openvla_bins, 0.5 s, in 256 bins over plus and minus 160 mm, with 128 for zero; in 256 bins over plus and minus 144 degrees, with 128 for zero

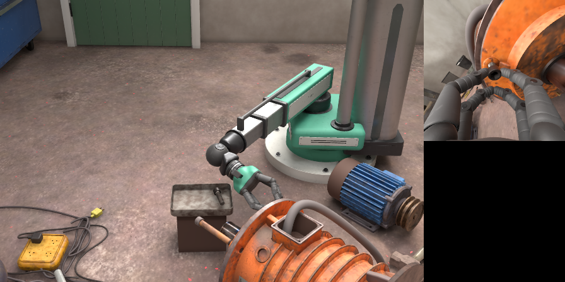R 183 183 1453, 67 56 -48, -63 78 3, 16, tips 20 -15 145, 18 16 147, -18 4 144, -18 -6 144. Camera 1184, -1 -86 -51

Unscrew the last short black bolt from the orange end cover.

128 128 128 127 127 129 55 128 114 132 128 148 135 128 148 135 128 110 135
